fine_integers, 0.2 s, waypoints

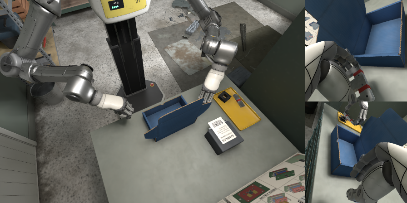R 519 -205 132, 11 10 -99, 46 87 14, 24, tips 15 30 134, 25 70 135, 7 71 135, -11 71 131. L 595 195 109, 0 1 -100, -63 77 0, 79, tips 11 -4 134, 25 -98 136, 6 -99 135, -11 -99 131. Base. Camera 876 -201 766, -47 19 -86, 43 90 -3
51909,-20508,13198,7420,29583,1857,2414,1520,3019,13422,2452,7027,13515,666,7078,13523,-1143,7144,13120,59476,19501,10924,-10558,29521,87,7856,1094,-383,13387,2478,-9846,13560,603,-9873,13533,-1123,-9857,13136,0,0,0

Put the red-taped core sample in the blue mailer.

51902,-20460,13256,7420,29578,1861,2468,1490,3034,13419,2448,7021,13516,669,7084,13520,-1138,7062,13126,58314,10086,10924,-5134,31023,-44,6393,1093,-3081,13195,2390,-8422,13580,599,-8977,13493,-1118,-9370,13140,-4,-3,8
